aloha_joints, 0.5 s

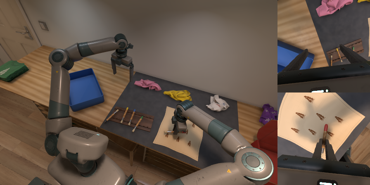R joints 132 42 -125 117 -66 73 -58, 522 -229 958, 3 -1 -100, -86 -51 -2, 13. L joints 132 34 -113 82 123 -97 44, 619 241 1127, 0 0 -100, 0 -100 0, 128. Torso joints 572. Base. Camera -1 -242 1820, 59 33 -74, 52 -85 3
[2.304, 0.585, -1.971, 1.435, 2.153, -1.697, 0.764, 1.00, 2.305, 0.726, -2.179, 2.048, -1.151, 1.276, -1.006, 0.10, 0.572, 0.000, 0.000, 0.000]

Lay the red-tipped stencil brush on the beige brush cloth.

[2.304, 0.585, -1.971, 1.435, 2.152, -1.697, 0.764, 1.00, 2.286, 0.788, -2.173, 2.023, -1.156, 1.326, -0.693, 0.08, 0.572, 0.000, 0.000, 0.000]
